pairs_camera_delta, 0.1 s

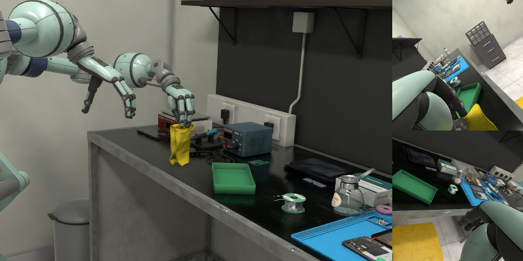R -214 -49 1166, -4 97 23, 98 8 -18, 96, tips 15 -12 123, 21 106 124, 4 106 125, -13 107 122. L -41 -20 1481, 15 99 -5, -53 13 84, 1, tips 15 -39 123, 24 -54 125, 7 -55 124, -10 -43 56. Camera 460, 4 -97 -23

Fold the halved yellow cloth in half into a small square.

R: position x=+0 y=+0 z=+0 | L: position x=-11 y=+5 z=+17 rotation rx=-0.1 ry=+0.1 rz=+0.1 grip=-1 thumb thumb_x=+1 thumb_y=-11 thumb_z=-4 index index_x=-2 index_y=+6 index_z=-2 middle middle_x=+0 middle_y=+4 middle_z=-2 ring ring_x=+0 ring_y=+0 ring_z=+0
